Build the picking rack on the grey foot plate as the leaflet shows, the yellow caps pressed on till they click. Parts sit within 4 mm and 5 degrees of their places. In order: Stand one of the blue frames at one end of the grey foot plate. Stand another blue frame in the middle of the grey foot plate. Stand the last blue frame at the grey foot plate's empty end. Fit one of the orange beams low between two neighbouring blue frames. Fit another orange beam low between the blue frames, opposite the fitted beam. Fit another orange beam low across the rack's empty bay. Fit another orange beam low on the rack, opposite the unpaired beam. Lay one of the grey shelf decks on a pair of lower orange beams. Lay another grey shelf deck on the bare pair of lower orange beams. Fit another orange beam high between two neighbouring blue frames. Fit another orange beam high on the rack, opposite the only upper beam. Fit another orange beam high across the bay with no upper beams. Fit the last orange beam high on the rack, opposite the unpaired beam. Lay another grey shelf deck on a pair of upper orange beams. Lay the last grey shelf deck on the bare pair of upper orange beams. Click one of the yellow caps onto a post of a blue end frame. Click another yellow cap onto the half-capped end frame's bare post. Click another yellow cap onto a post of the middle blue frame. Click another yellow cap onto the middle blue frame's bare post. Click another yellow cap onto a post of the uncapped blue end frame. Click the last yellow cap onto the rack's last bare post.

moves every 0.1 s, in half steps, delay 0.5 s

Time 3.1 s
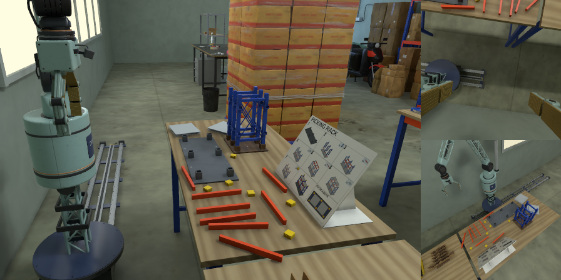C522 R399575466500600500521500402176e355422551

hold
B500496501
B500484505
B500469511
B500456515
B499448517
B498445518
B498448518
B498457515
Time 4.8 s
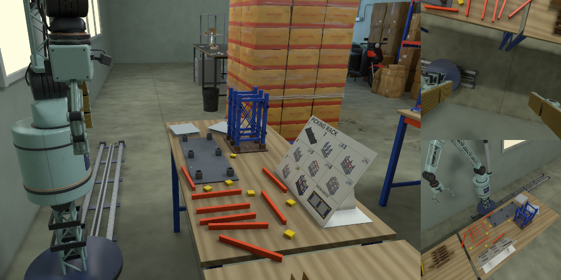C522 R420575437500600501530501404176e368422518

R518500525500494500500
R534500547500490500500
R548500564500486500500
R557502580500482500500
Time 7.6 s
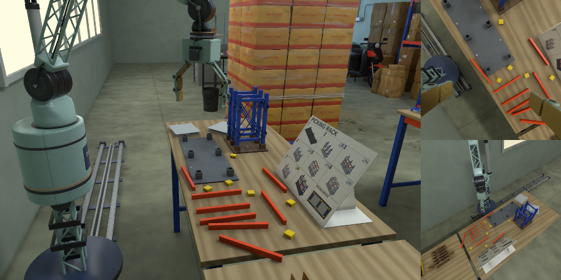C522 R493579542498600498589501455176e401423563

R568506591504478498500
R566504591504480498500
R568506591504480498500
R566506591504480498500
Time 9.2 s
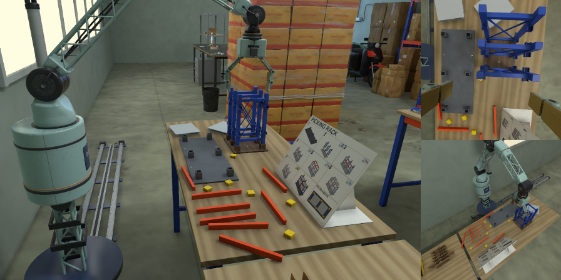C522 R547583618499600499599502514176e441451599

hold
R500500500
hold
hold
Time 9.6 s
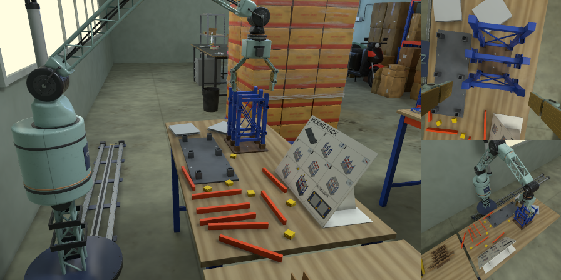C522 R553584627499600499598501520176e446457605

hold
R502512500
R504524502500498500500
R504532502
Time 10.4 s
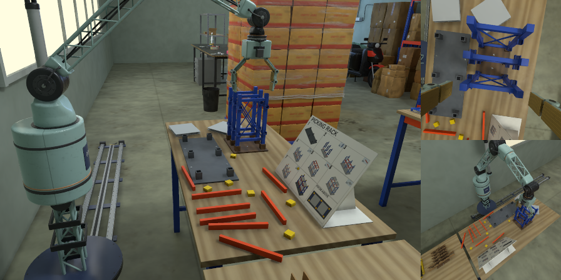C522 R554585627500600500598500520176e446457605

R500514500
R500506500
hold
hold
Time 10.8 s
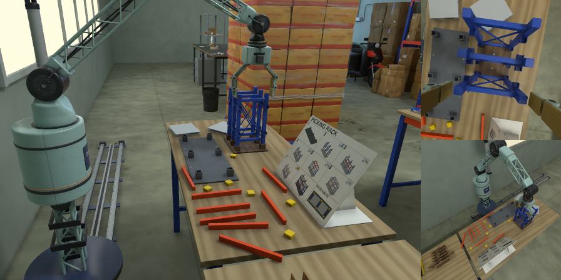C522 R554592628500600500598501521176e449460606

R500500500500500498470
hold
R500500500500500500500
hold
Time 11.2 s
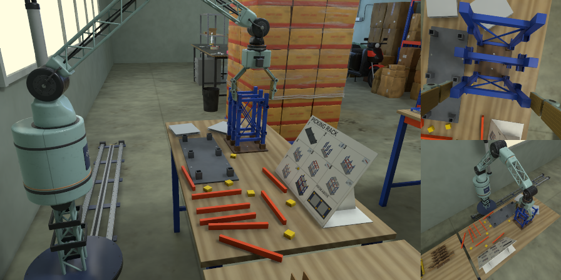C522 R554595628500600500598500521176e450461606

R500500500
hold
R500500500
hold
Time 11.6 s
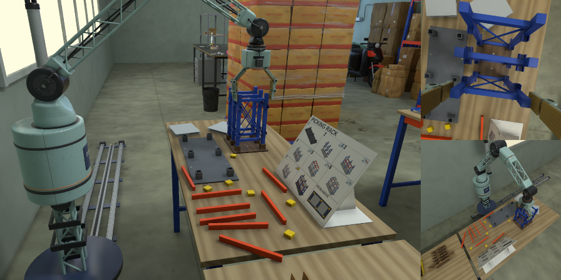C522 R554595628500600500598500521166e449461606

hold
R500486500
R500468500
R500446500
R498436496
R488448481
R475468462
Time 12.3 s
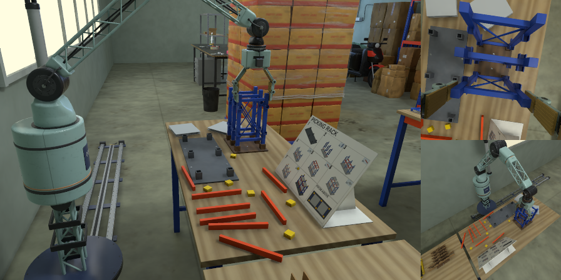C522 R554595628500600500598500521157e449461606

R461486439
R447494420
R440496409
R438494407
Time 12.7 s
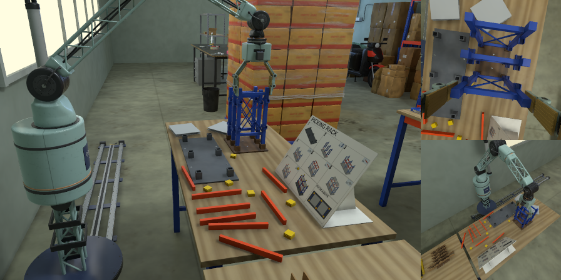C522 R554586627500600500598500521157e446458605

R438496409
R438498409
R438496409
R436496409
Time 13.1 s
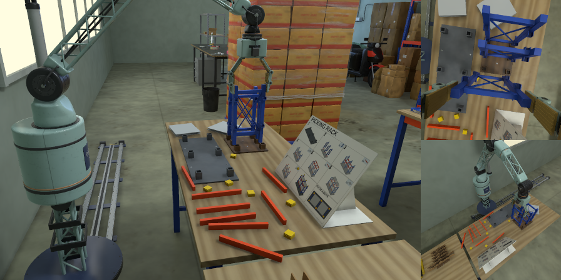C522 R546583615502600500598498521157e439449598

R438496407
R440496407
R442496407
R446496410
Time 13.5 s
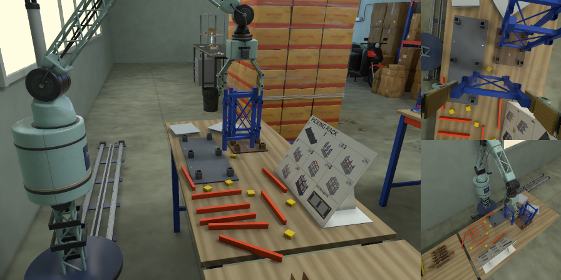C522 R533582596502600501598498521157e429439588

R455498417
R464500427
R473506440
R480508453
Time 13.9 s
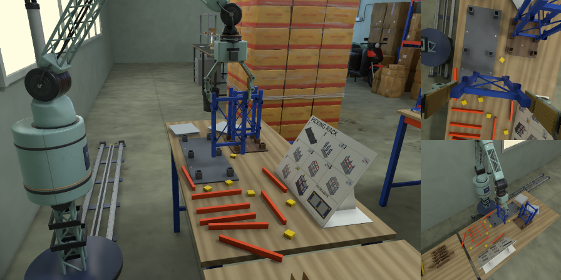C522 R520582576502600501598498521157e420433578

R489506469
R495504482
R497502492
hold
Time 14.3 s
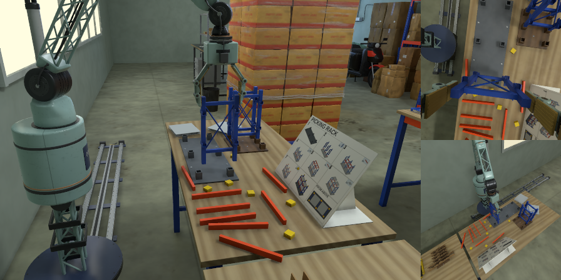C522 R510582558501600501598499521157e414429570

hold
hold
R502504500
R502510500
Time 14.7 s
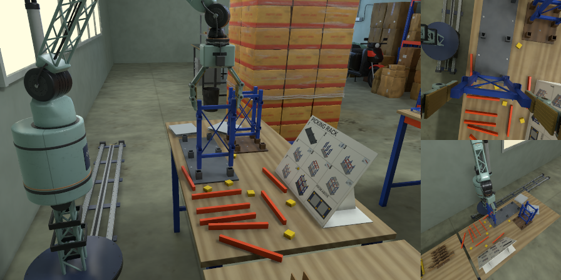C522 R507584551500600500598500521157e413429567

R502516500
R500516500
R500520500
R500524500
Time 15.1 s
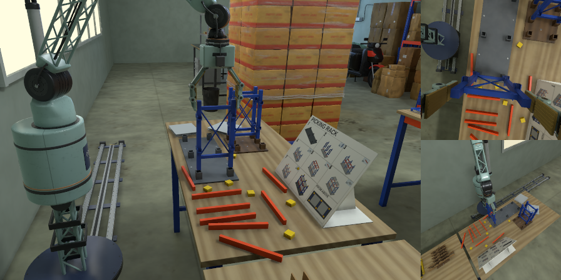C522 R507584551500600500598500521157e413429567

R500526500
R500524500
R500518500
R500512500
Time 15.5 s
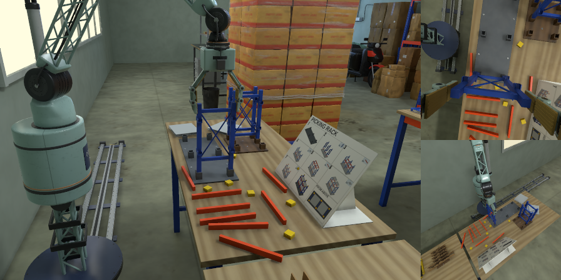C522 R507588551500600500598500521158e415430566

hold
hold
hold
hold
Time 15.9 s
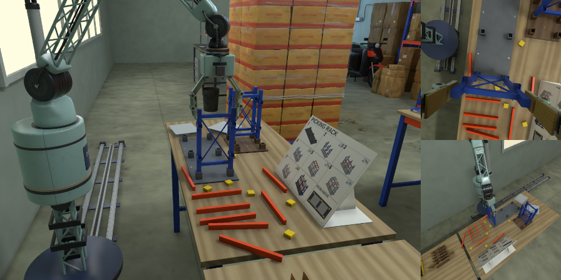C522 R507593551500600500598500521157e418432566

hold
R500502500500500500518
hold
hold
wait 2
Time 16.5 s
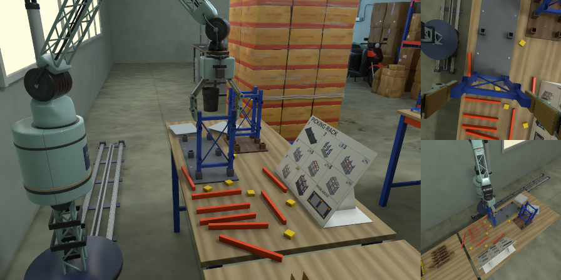C522 R507595551500600500598500521157e419433566

hold
R500486500
R500468500
R500450504
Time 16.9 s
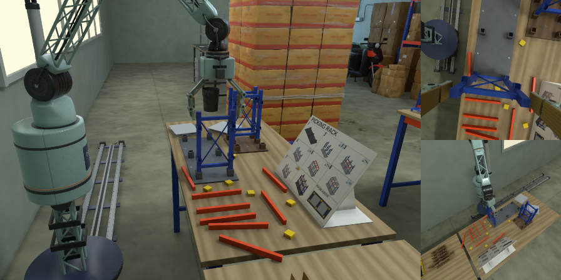C522 R507595551500600500598500521176e419433566

R505444512
R517452537
R529464564
R541482587
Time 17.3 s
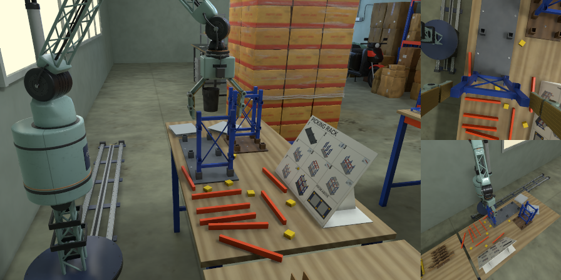C522 R507593551500600500598500521176e419433566

R544490597
R544496599
R547500600
R547502600
